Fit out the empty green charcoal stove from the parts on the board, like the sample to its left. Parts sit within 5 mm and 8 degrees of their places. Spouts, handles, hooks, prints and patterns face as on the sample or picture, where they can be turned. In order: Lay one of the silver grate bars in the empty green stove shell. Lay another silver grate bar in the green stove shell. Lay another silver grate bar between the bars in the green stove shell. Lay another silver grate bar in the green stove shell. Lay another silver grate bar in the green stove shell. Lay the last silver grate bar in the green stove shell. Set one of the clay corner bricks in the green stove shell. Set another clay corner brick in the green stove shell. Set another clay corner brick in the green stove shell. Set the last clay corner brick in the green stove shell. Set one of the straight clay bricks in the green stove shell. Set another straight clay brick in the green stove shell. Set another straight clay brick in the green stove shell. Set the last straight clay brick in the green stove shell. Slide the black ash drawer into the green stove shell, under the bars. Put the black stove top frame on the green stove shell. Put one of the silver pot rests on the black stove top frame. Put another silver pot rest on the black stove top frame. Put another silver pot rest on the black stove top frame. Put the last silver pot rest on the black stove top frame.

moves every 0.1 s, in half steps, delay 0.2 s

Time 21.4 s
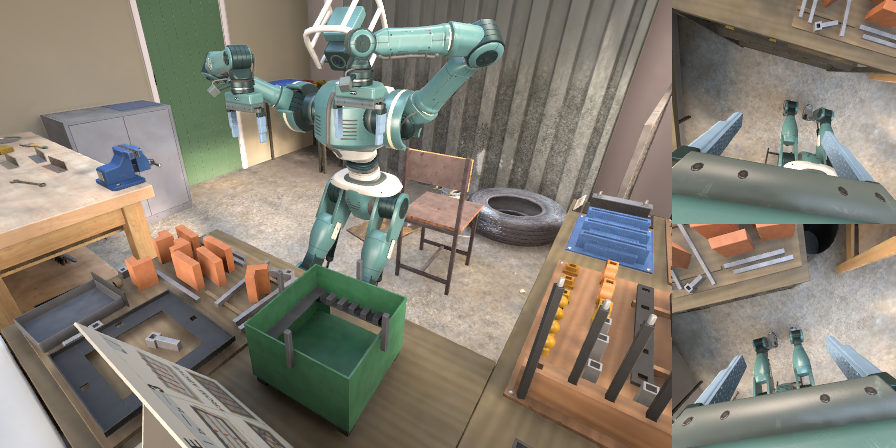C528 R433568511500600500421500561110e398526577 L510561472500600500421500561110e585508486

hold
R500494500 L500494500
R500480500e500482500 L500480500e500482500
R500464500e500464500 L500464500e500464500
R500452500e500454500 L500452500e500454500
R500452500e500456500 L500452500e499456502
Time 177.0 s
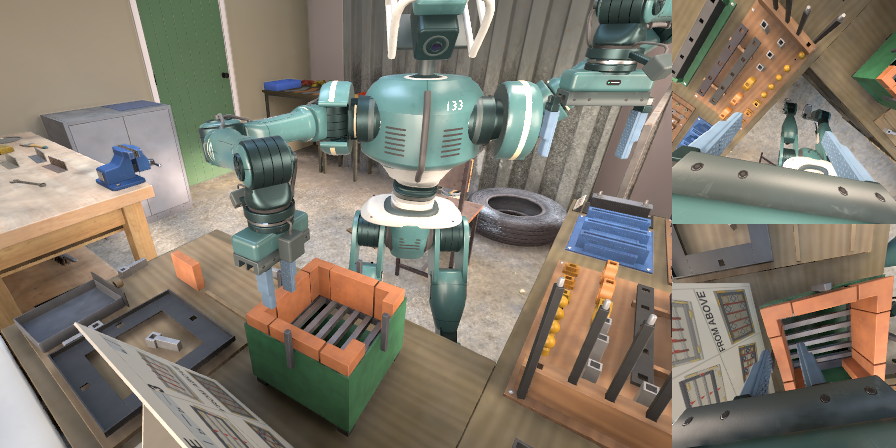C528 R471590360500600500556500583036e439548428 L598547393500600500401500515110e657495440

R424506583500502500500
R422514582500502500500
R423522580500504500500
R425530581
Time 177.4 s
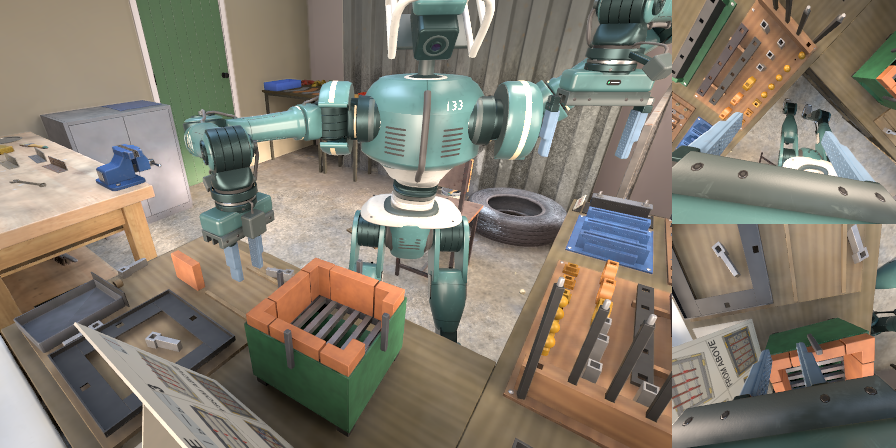C528 R454591378500600500558500582036e425549446 L598547393500600500401500515110e657495440

R427532580502502501500
R427534580502502501500
R426534578
R426534579500504500500
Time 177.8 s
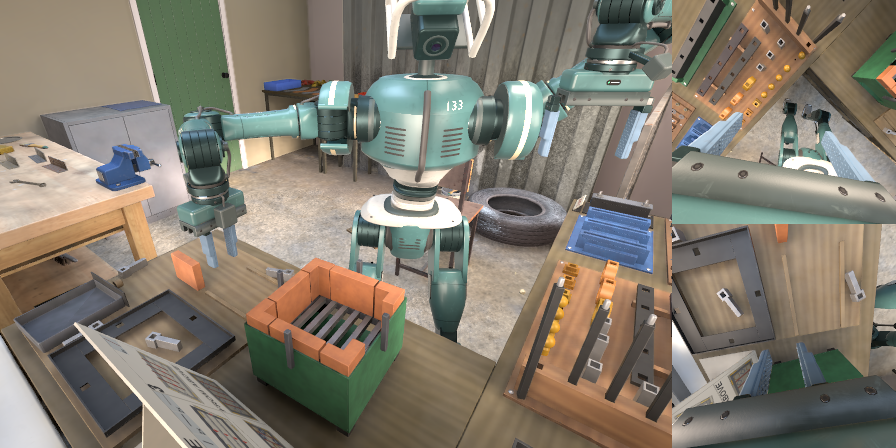C528 R438597395500600500560500580036e418551467 L598547393500600500401500515110e657495440

R426534579
R426534579
R426534578500502500500
R434532572
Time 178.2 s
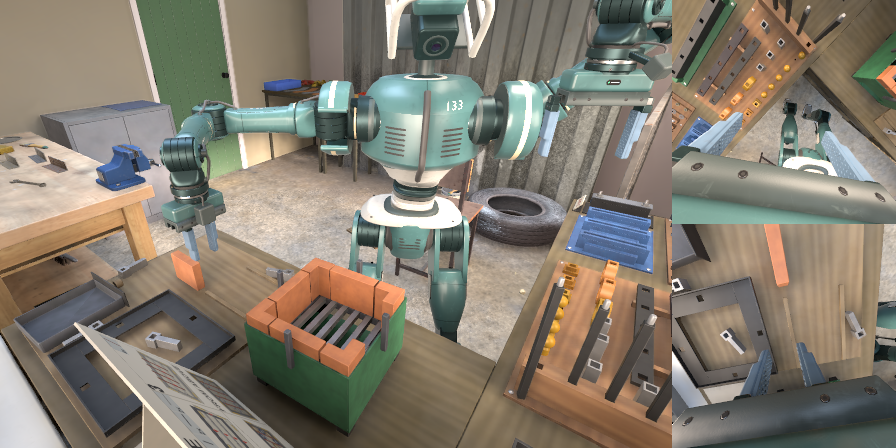C528 R423604412500600500561500579036e416550487 L598547393500600500401500515110e657495440

R441530565502502501500
R457528546502502501500
R472526531500502500500
R484520514
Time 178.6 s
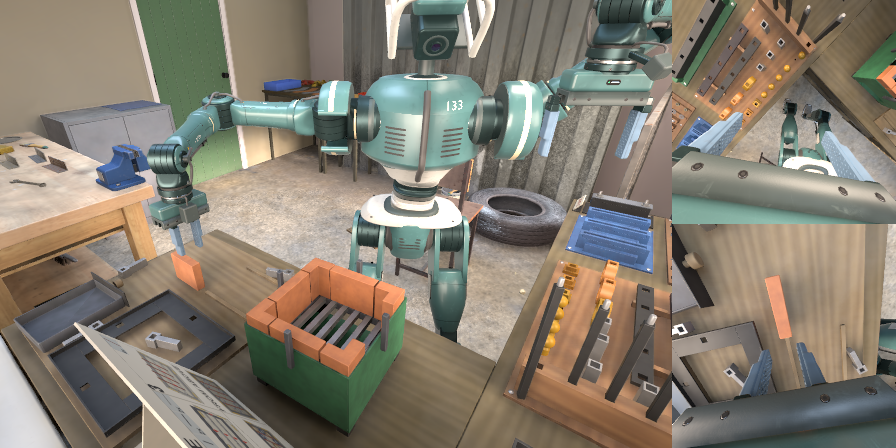C528 R408611428500600500562500578036e419547502 L598547393500600500401500515110e657495440

R493512505
R499506502
hold
hold
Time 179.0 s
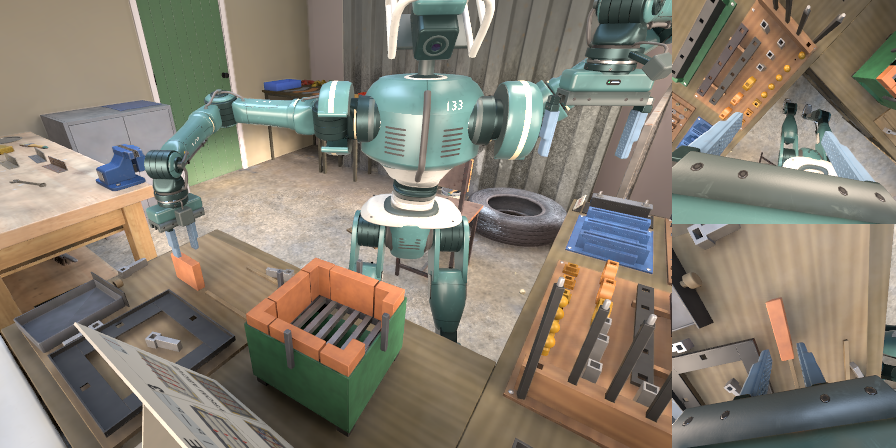C528 R404616432500600500563500578036e419546504 L598547393500600500401500515110e657495440

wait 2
R501510498
R501520498
R500532500
R502540501
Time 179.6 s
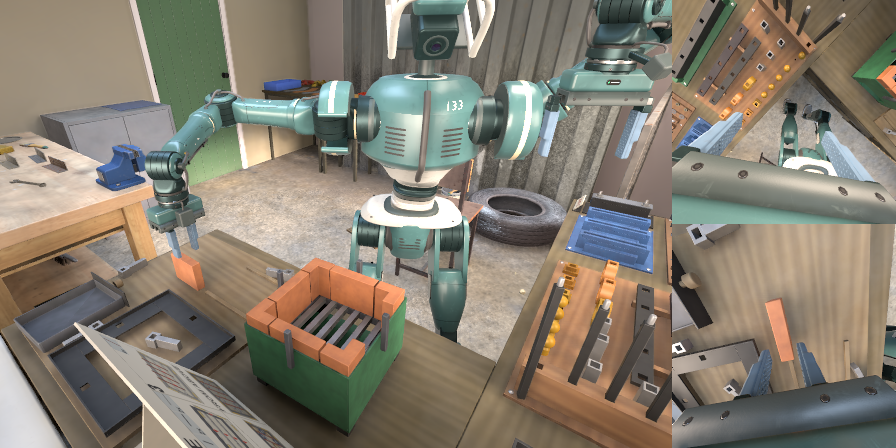C528 R404616432500600500563500578036e419546504 L598547393500600500401500515110e657495440

R502536501
R500526500
R500516500
R500510500
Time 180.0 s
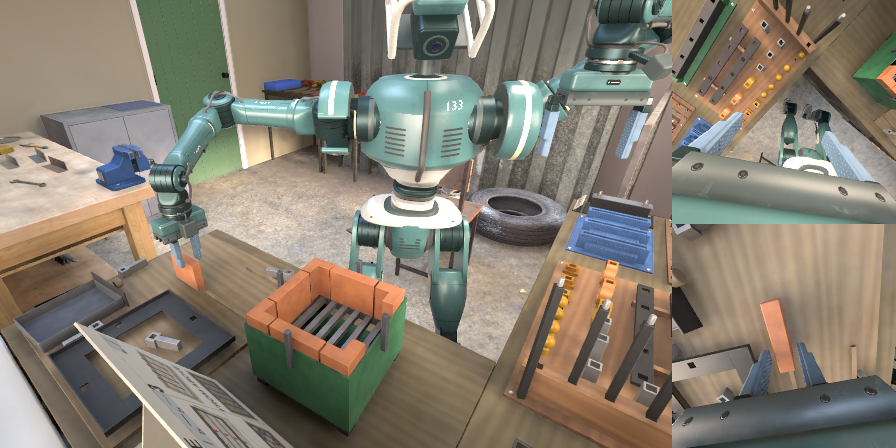C528 R405624432500600500563500578036e419546502 L598547393500600500401500515110e657495440

hold
hold
R500500500500500500465
hold
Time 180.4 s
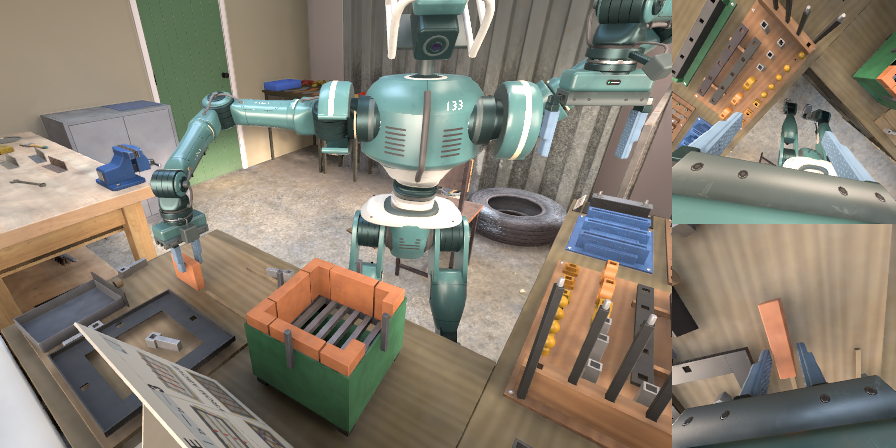C528 R405626432500600500563500578036e419547502 L598547393500600500401500515110e657495440

hold
hold
hold
hold
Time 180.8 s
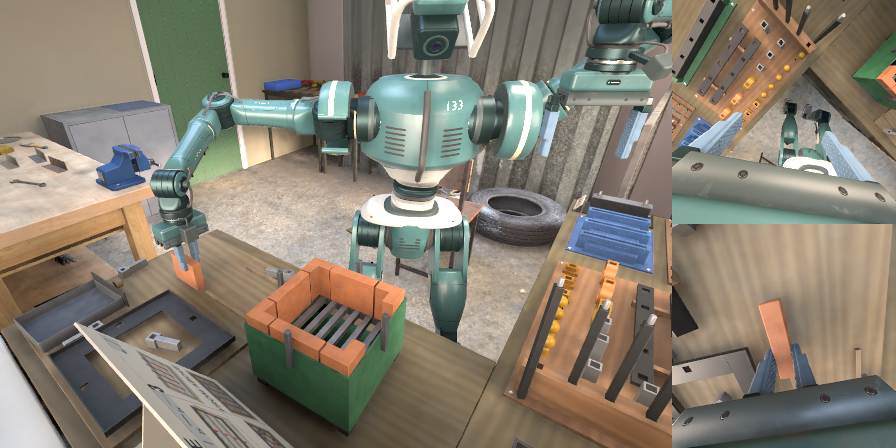C528 R404626432500600500563500578022e419547502 L598547393500600500401500515110e657495440

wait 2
R500484500e499506506
R500466500
R498434499
R504410497500502500500
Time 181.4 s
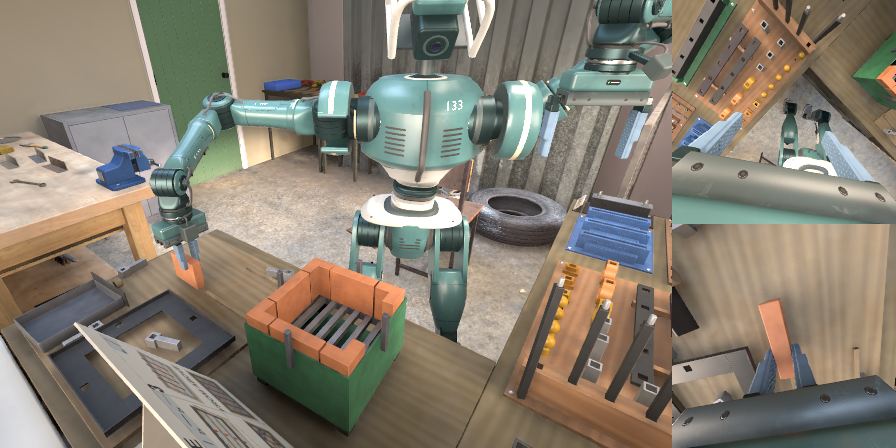C528 R405624432500600500563500578022e419547502 L598547393500600500401500515110e657495440

R523404480500510500500
R544414464500518500500
R563430449502526501500
R576444441500532500500
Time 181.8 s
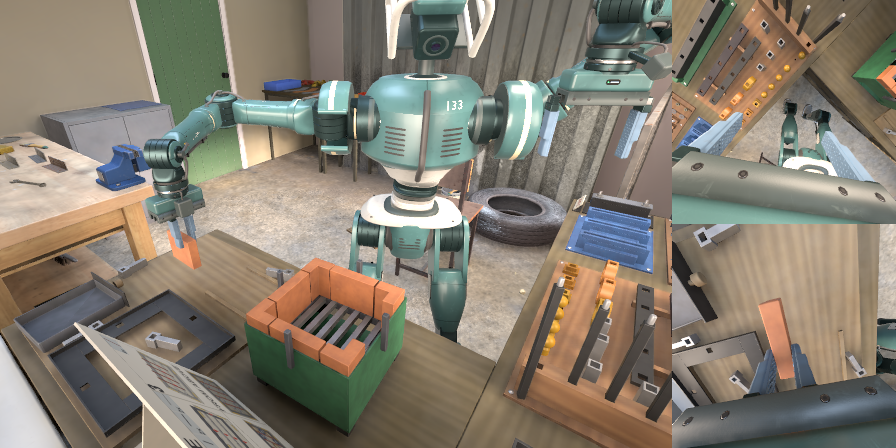C528 R406609430500600500565500576022e419547504 L598547393500600500401500515110e657495440

R582452438500534500500
R582452438500534500500
R581450435500534500500
R580452437500534500500e498498412
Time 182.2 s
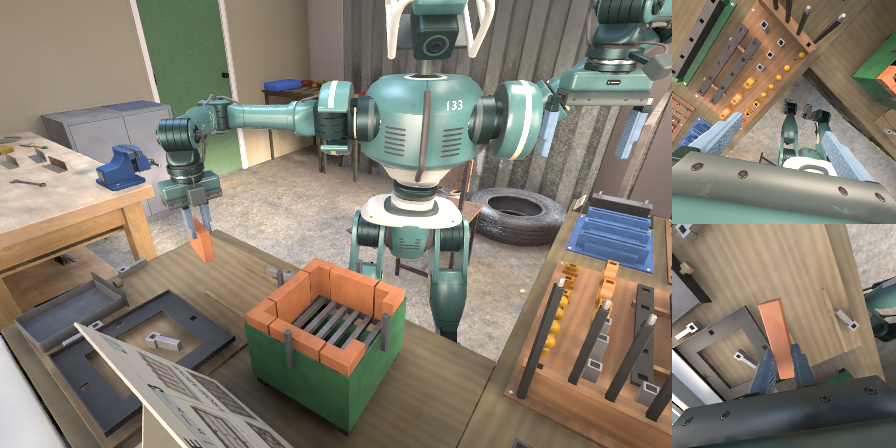C528 R421596419500600500580500560022e417548494 L598547393500600500401500515110e657495440

R580450437500534500500e505492409 Le501496498
R582452438500534500500e513488406
R582454438500534500500
R583458436500536500500
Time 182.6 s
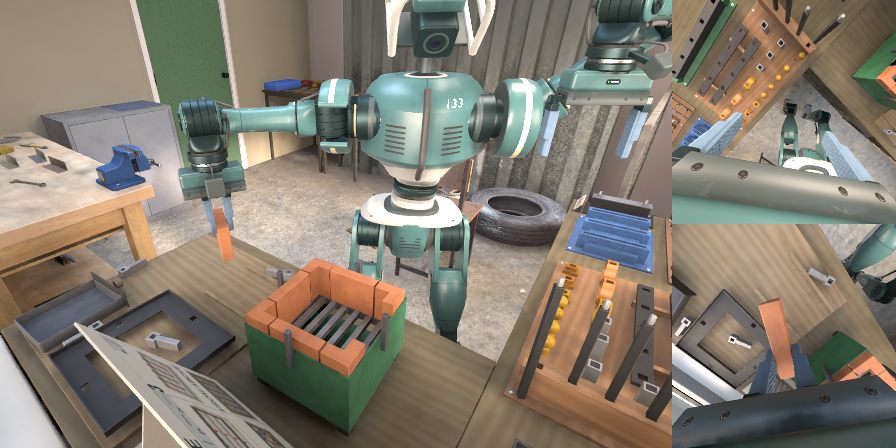C528 R440585404500600500593500536022e417548475 L598547393500600500401500515110e657494440

R586466433500536500500
R587478431500536500500
R587488431500536500500e546474411
R589494432500538500500e548470421
